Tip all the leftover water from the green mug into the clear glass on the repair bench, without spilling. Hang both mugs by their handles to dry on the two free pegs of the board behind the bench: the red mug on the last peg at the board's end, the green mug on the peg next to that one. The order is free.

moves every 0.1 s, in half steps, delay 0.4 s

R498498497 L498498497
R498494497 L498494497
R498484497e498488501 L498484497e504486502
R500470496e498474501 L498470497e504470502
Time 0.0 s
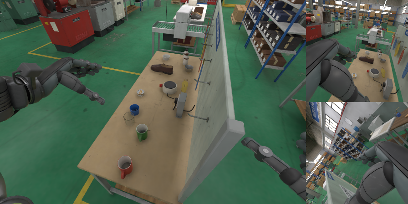C545 R562556283486505599599501514114t518487647i525624648m505625649r485625645l467623622e546637205 L456566339563568537527526407114t518513647i525376648m505376649r485375645l467377622e346543309

R499454494e500458500 L500452496e504454502
R499440494e502444499 L499438494e503442498
R497430495e503432501 L497428495e502436492
R498430497e503434501 L498430497e502438495
R498438497e500442500 L498438497e503442501
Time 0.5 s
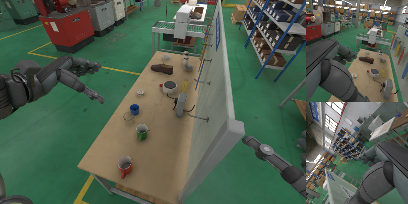C545 R562554283486505599599501514114t518487647i525624648m505625649r485625645l467623622e546633205 L456563339563568537527526407114t518513647i525376648m505376649r485375645l467377622e346539309

R500442496e498446501 L498444497e505444504
R500444496e498446501 L500444496e505444504
R500442496e498446501 L500442496e505444504
R500440496e498444501 L498440497e504442502
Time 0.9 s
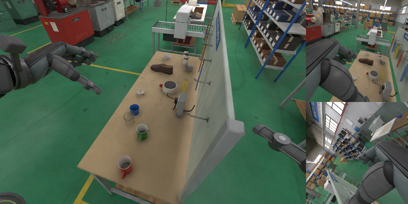C545 R561543283486505599599501514114t518487647i525624648m505625649r485625645l467623622e546623205 L456553339563568537527526407114t518513647i525376648m505376649r485375645l467377622e345529307

R498440497e498444501 L497440495e505442504
R498440497e498446501 L497440495e505442504
R498442497e498446501 L498442497e505442504
R498442497e498446501 L498442497e505444504
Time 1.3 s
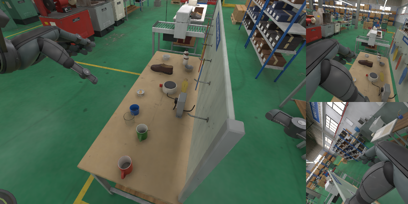C545 R562535283486505599599501514114t518487647i525624648m505625649r485625645l467623622e546614205 L456544339563568537527526407114t518513647i525376648m505376649r485375645l467377622e346520307

R500446496e498450501 L498446497e505446509
R499454494e494460501 L500454496e507450517
R499470494 L500470496
hold
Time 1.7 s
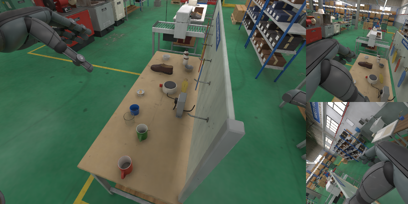C545 R562526283486505599599501514114t518487647i525624648m505625649r485625645l467623622e546605205 L456535339563568537527526407114t518513647i525376648m505376649r485375645l467377622e346511307

R498494497
L498494497
hold
hold
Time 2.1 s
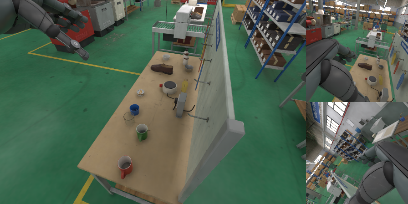C545 R562519283486505599599501514114t518487647i525624648m505625649r485625645l467623622e546600205 L456529339563568537527526407114t518513647i525376648m505376649r485375645l467377622e346505309

hold
L500498496
L506504499498502501500t500497501i500504501m500504500r500504500l500503501
L515514506498506504500t500495501i500505501m500505500r500505500l500503502
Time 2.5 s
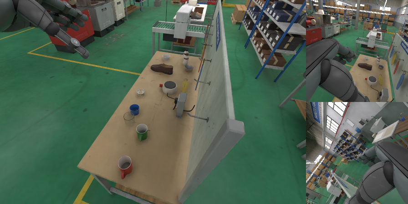C545 R562519283486505599599501514114t518487647i525624648m505625649r485625645l467623622e546599205 L456528339563568537527526407114t518513647i525376648m505376649r485375645l467377622e346505309

L531532515495510507500i500505500m500505500r500505500
L548554523492516509500t500495500i500504500m500505500r500505500
L561578530489522513500t500492502i500503501m500502501r500503500l500503502
L568596531486526515500t500499500i500501500m500501500r500501500l500499500
L565610530487528517500m500501500r500501500l500502501
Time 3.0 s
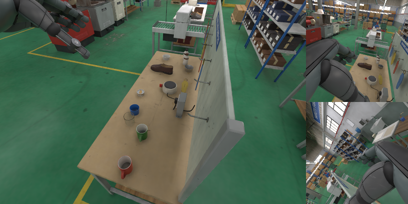C545 R562519282486505599599501514114t518487647i525624648m505625649r485625645l467623622e546599205 L458530340563569536525525407111t518509648i525381650m505380649r485379645l467380624e347506312

L561618523487528517500t500502499
L552624514488528516500
L545626507490528515500
L537630500491528512500
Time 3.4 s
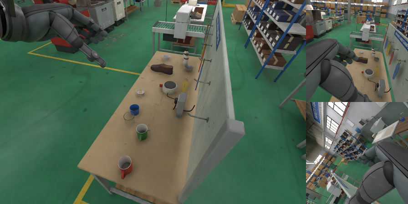C545 R562519283486505599599501514114t518487647i525624648m505625649r485625645l467623622e546599205 L467543344561576524513520403102t518504649i525384650m505382649r485382645l467381625e355512324

L530628497491526512500
L519610494493522508500
L509588492495518507500e516596557
L506572485496516505500e513620564
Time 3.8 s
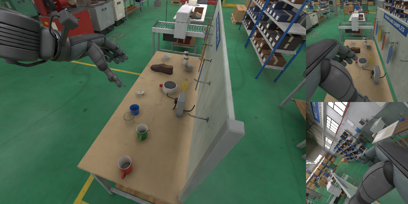C545 R562519283486505599599501514114t518487647i525624648m505625649r485625645l467623622e546599205 L476563347557582509496514401104t518505648i525384649m505383649r485383645l466382625e361522336

L504566486496516505500e510592545
L504566486496516505500e504550523
L502566487496514505500e500514509
L502566483497514502500e498530513
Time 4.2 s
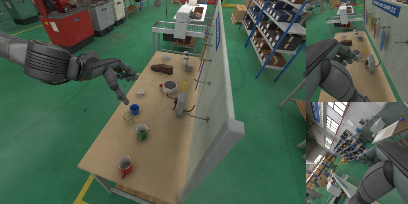C545 R562519283486505599599501514114t518487647i525624648m505625649r485625645l467623622e546599205 L480580346553585499483509402104t518505648i525384649m505383649r485383645l466382625e364535345

L502570483497516502500e501578527
L500588479494520501500e497604527
L496608477492524502500e490618527
L491624473491528500500
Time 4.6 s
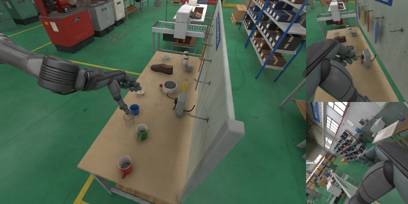C545 R562519283486505599599501514114t518487647i525624648m505625649r485625645l467623622e546599204 L481591344551586492474506404104t518505648i525384649m505383649r485383645l466382625e364541347

L485630469493530499500
L480632468492528498500
L473632472494528497500
L467632475494526497500
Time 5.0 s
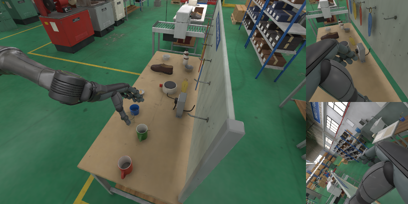C545 R562519283486505599599501514114t518487647i525624648m505625649r485625645l467623622e546599205 L481606341548586484464503407104t518505648i525384649m505383649r485383645l466382625e363557351

L461630481494524497500
L456628483495520496500
L451626486496518498500
L445626488498516497500
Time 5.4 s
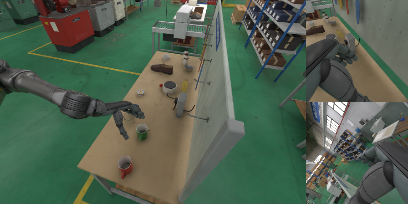C545 R562519283486505599599501514114t518487647i525624648m505625649r485625645l467623622e546599204 L479628336546584472449499414104t518505648i525384649m505383649r485383645l466382625e356578350

L440624488498514497500
L435624491499512498500
L433622492501510497500
L434612494
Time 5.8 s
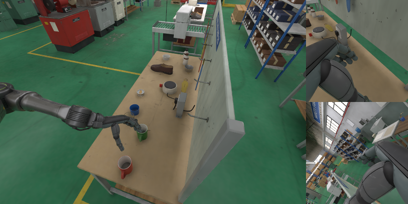C545 R562519283486505599599501514114t518487647i525624648m505625649r485625645l467623622e546599204 L472648334544583464439498421104t518505648i525384649m505383649r485383645l466382625e346598342

L437600494503504498500
L449576495
L463552496
L479528496
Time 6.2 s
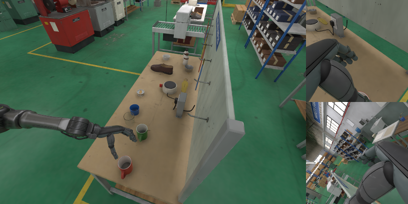C545 R562519283486505599599501514114t518487647i525624648m505625649r485625645l467623622e546599204 L463668332542582461433499425104t518505648i525384649m505383649r485383645l466382625e336613329

hold
hold
hold
hold
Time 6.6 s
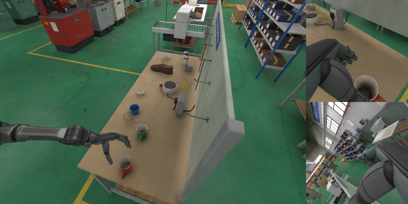C545 R561519283486505599599501514114t518487647i525624648m505625649r485625645l467623622e546599204 L455681332543582461432500426104t518505648i525384649m505383649r485383645l466382625e331620321

hold
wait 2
L498496497
L498494497
hold
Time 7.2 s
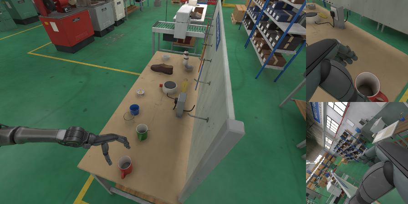C545 R562519283486505599599501514114t518487647i525624648m505625649r485625645l467623622e546599204 L454682332542582461432500426104t518505648i525384649m505383649r485383645l466382625e330620321

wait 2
L502508495
L504522491
L512544484
L516564479
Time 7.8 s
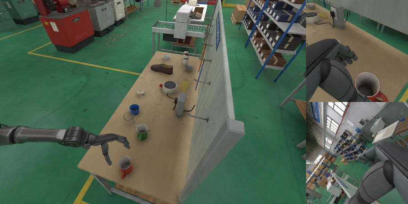C545 R562519283486505599599501514114t518487647i525624648m505625649r485625645l467623622e546599204 L454681332542582461432500426104t518505648i525384649m505383649r485383645l466382625e330620321

L519578477
L521584477
L519580477
L517570481
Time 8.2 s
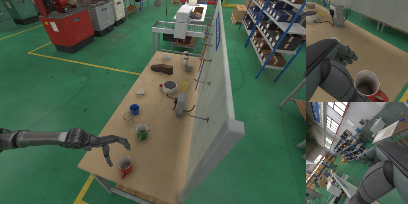C545 R562519283486505599599501514114t518487647i525624648m505625649r485625645l467623622e546599204 L456687330542582461432500426104t518505648i525384649m505383649r485383645l466382625e332629315

L510552485
L508534491
L503518494
hold
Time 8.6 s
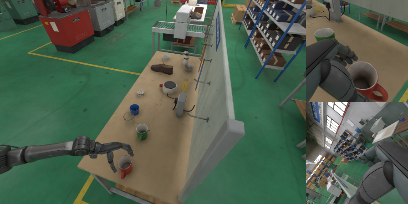C545 R562519283486505599599501514114t518487647i525624648m505625649r485625645l467623622e546599204 L459700327543582461432500426104t518505648i525384649m505383649r485383645l466382625e337646303

hold
hold
hold
Lt500497500i500503500m500503500r500504500
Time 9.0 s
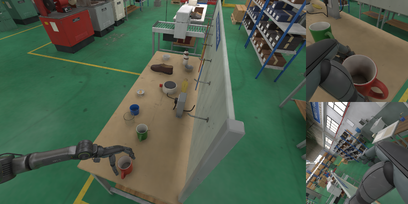C545 R562519283486505599599501514114t518487647i525624648m505625649r485625645l467623622e546599205 L460705326542582461432500426104t518505648i525384649m505383649r485383645l466382625e339650300

Lt500494500i500507500m500507500r500507500l501503502
Lt500491500i500510500m500510500r500510500l501506503
Lt500490500i500510500m500511500r500510500l501509504
Lt500490500i500511500m500511500r500511500l500509503
Lt500490500i500511500m500511500r500511500l500510502
Lt500490500i500499500m500500499r500511500l500510501
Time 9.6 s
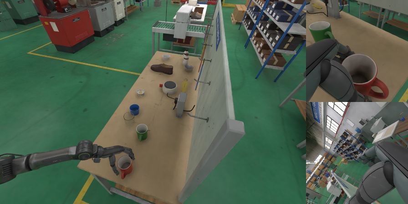C545 R562519283486505599599501514114t518487647i525624648m505625649r485625645l467623622e546599205 L460705326542582461432500426091t518499648i525390649m505390649r485390645l467386627e339650299

Lt500497500i500502500m500501500r500504500
Lt500483499i500509500m500504499
Lt501472497i500519499m500511499
Lt502467495i499520498m500512498
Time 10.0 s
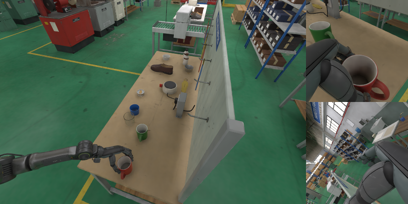C545 R562519283486505599599501514114t518487647i525624648m505625649r485625645l467623622e546599205 L460705326542582461432500426073t518491648i525400649m505400649r485404645l468399630e339650299

Lt502466494i499522497m500513498
Lt502465494m500513498r500502500l500503500
Lt502466494
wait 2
L501492497
L501482497498500501500
L503462501492502502500
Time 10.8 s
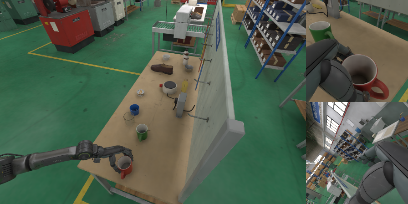C545 R562519283486505599599501514114t518487647i525624648m505625649r485625645l467623622e546599205 L460705326542582461432500426070t518488648i525400649m504399649r485406645l467404630e339650299

L506438503484502504500
L515410510474502508500
L526388513466504510500r500505499
L535372517463504512500
L543362519461506513500
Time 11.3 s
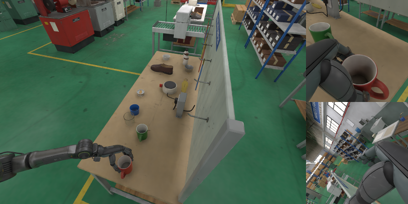C545 R562519283486505599599501514114t518487647i525624648m505625649r485625645l467623622e546599205 L460701326541581458432497427070t518488648i524400649m504399649r485406645l467404630e339647304

L551358522461504513500
L559358524461504513500
L564360524463504512500
L568360523465504511500
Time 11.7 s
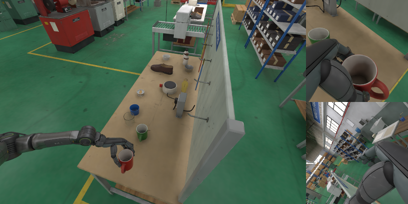C545 R562519283486505599599501514114t518487647i525624648m505625649r485625645l467623622e546599205 L466680329535572441431477431070t518488648i524400649m504400649r485407644l467404630e343632324

L571362524465504511500
L573364523465504511500
L577368523465504511500
L581370521466504510500
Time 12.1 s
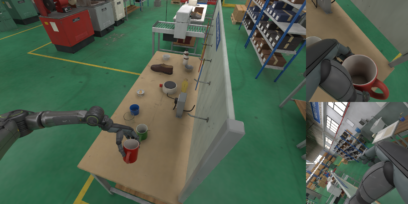C545 R562519283486505599599501514114t518487647i525624648m505625649r485625645l467623622e546599204 L475661332530562428432461438070t518488648i524400649m504400649r485407644l467404630e355618340

L585374521466504510500
L589376519465504511500
L594382516462504510500
L598386511460504511500
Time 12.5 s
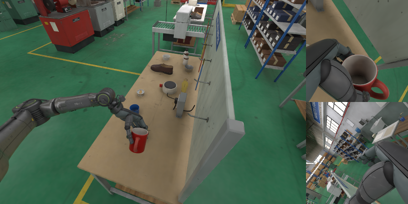C545 R562519283486505599599501514114t518487647i525624648m505625649r485625645l467623622e546599205 L486640336525549417434446448070t518488648i524400649m504400649r485407644l467404630e371615349

L604396505457506513500
L606408500455506514500
L600426494457506513500
L590444488461504513500
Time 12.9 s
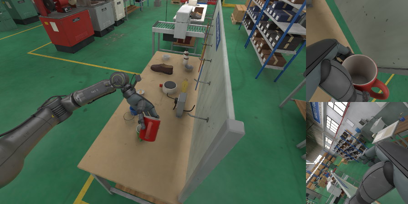C545 R562519283486505599599501514114t518487647i525624648m505625649r485625645l467623622e546599205 L501621339521532408437433462070t518488648i524400649m504400649r485407644l467404630e395617353

L568462487469504511500
L546478488479502507500
R495496496 L525488491
L509494492494500501500
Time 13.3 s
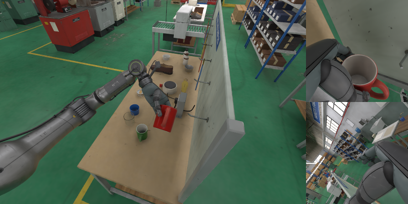C545 R562519283486505599599501514114t518487647i525624648m505625649r485625645l467623622e546599205 L517608340517511402441421481070t518488648i524400649m504400649r485407644l467404630e422618352

L503494494
hold
hold
hold
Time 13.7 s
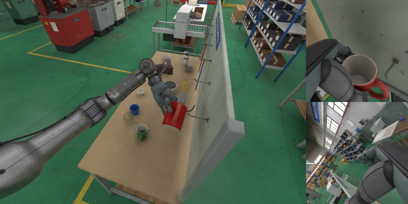C545 R562519283486505599599501514114t518487647i525624648m505625649r485625645l467623622e546599205 L523605339515502401444418490070t518488648i524400649m504400649r485407644l467404630e430618350

L504496495
L509498492
L523498487
L534500483497498499500
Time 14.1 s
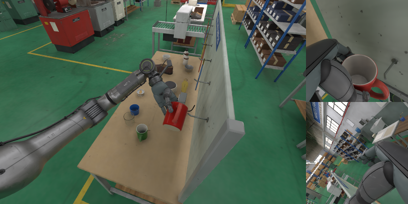C545 R562519283486505599599501514114t518487647i525624648m505625649r485625645l467623622e546599205 L523605339515501401444418490070t518488648i524400649m504400649r485407644l467404630e431618350

L540502482
L541502479
L536504482
L530506483
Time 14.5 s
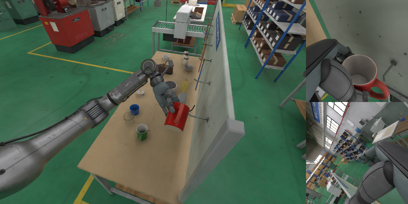C545 R562519283486505599599501514114t518487647i525624648m505625649r485625645l467623622e546599205 L526605338516501401444418490070t518488648i524400649m504400649r485407644l467404630e434618349

L524508486
L522508485
L520508486
L515508487
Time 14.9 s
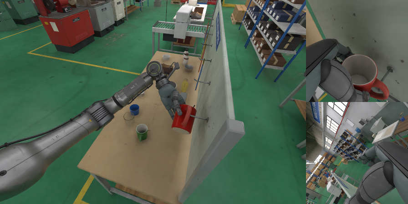C545 R562519283486505599599501514114t518487647i525624648m505625649r485625645l467623622e546599205 L533606335516500401443418491070t518488648i524400649m504400649r485407644l467404630e439619346

L510508490
L506508490
L500506491
L498504492
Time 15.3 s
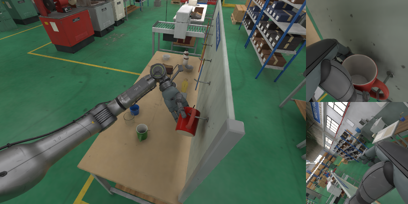C545 R562519283486505599599501514114t518487647i525624648m505625649r485625645l467623622e546599205 L536608334516500401443418491070t518488648i524400649m504400649r485407644l467404630e443620345

hold
hold
hold
hold
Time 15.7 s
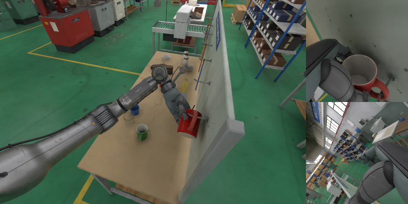C545 R562519283486505599599501514114t518487647i525624648m505625649r485625645l467623622e546599205 L537610333516500401443418491070t518488648i524400649m504400649r485407644l467404630e443621344

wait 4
L497498495t501482498i500511499m501506499r500501500
Lt500499500i500500501m500501500r500500501
Lt500501500i500499500m500499500r500499500l500499500
hold
Lt499500500i500500499m500499500r500499499l500498500
Lt500501500i500499500m500499500r500498500l500498500
Lt500504500i500495500m500495500r500495500l500494500
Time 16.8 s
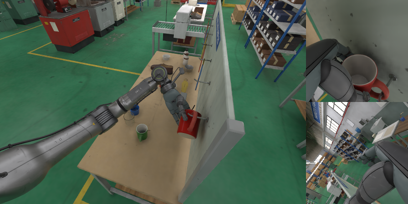C545 R562519283486505599599501514114t518487647i525624648m505625649r485625645l467623622e546599205 L537610333516500401443418491073t518489648i524399650m504399649r485407645l467404630e443622344

Lt500509500i500491500m500492500r500488500l500490499
Lt500510500i500490500m500490500r500484500l500487497
Lt500508500i500492500m500492500r500485500l500489497
Li500496500m500496500
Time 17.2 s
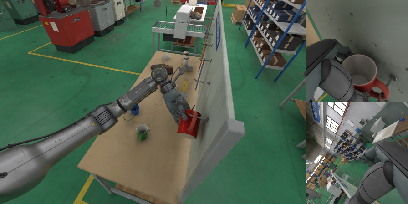C545 R562519283486505599599501514114t518487647i525624648m505625649r485625645l467623622e546599205 L537610333516500401443418491076t518491648i524397649m504397649r485405644l467402630e443622344

Li500499500l500496499
hold
hold
L498496504
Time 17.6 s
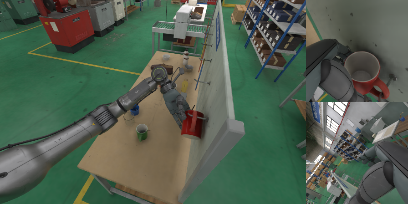C545 R562519283486505599599501514114t518487647i525624648m505625649r485625645l467623622e546599205 L537610333516500401443418491097t518502648i525386649m504386649r485387644l467387627e443622344

L496496514
L494496533
L490498552t500503500i500498500m501497500r500497500l499496498
L487498567498496504500
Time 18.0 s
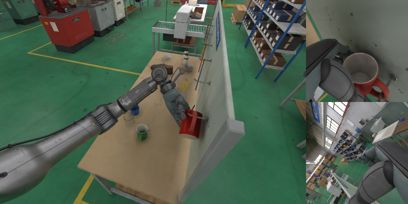C545 R562519283486505599599501514114t518487647i525624648m505625649r485625645l467623622e546599205 L537610333516500401443418491099t518502648i525386649m504386649r485386644l467387627e443622344

L485500571496490509500m500498500
L482500558491482517500
L481502543489474520500
L479504528484468525500
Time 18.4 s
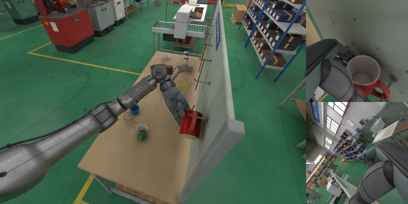C545 R562519283486505599599501514114t518487647i525624648m505625649r485625645l467623622e546599205 L536610339516500401443418491102t518504648i525385649m505385649r485384644l467386627e443618346

L478506522483464526500
L477510516479462528500
L476514514479462528500
L472516511479462528500
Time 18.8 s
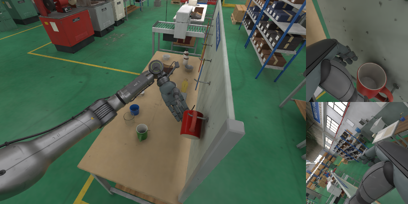C545 R562519283486505599599501514114t518487647i525624648m505625649r485625645l467623622e546599205 L534611349526497403452413490104t518505648i525384649m505384649r485383644l467386627e439616348

L470518512478462526500
L467520512478462526500
L466522510475464525500
L464524509475464525500
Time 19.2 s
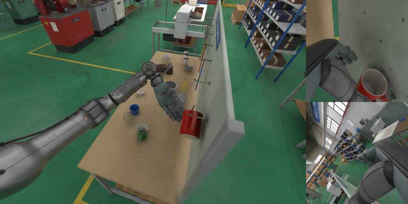C545 R562519283486505599599501514114t518487647i525624648m505625649r485625645l467623622e546599205 L532612352546492412467406492104t518505648i525384649m505384649r485383644l467386627e429619350

L464526509474464524500
L461528508474462524500
L459530509474462524500
L457532509473462522500
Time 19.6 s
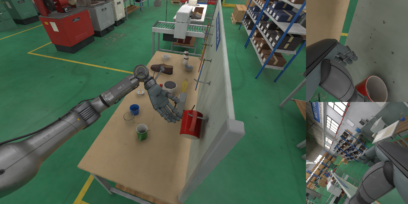C545 R562519283486505599599501514114t518487647i525624648m505625649r485625645l467623622e546599205 L528616355564490424482402499104t518505648i525384649m504384649r485383644l467386627e417622350

L457532509473464522500
L456536507472464520500
L456536507472464520500
L455538505472464520500
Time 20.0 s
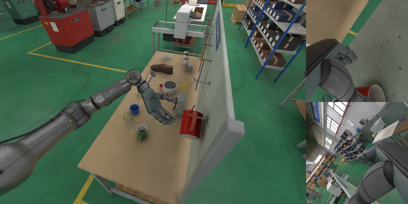C545 R562519283486505599599501514114t518487647i525624648m505625649r485625645l467623622e546599205 L522621358580490441495401510104t518505648i525384649m504384649r485383644l467386627e404624350

L453538506471462518500
L452540504470462519500
L450542505469462518500
L450544505469464518500
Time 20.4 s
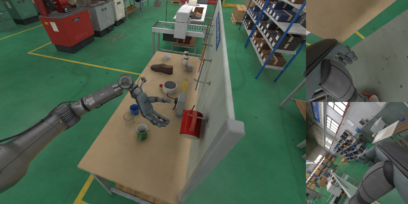C545 R562519283486505599599501514114t518487647i525624648m505625649r485625645l467623622e546599205 L516627360591492460502403525104t518505648i525384649m504384649r485383644l467386627e392624350

L452544504469464515500
L453544506469464515500
L453546506469464515500
L452546504467464514500
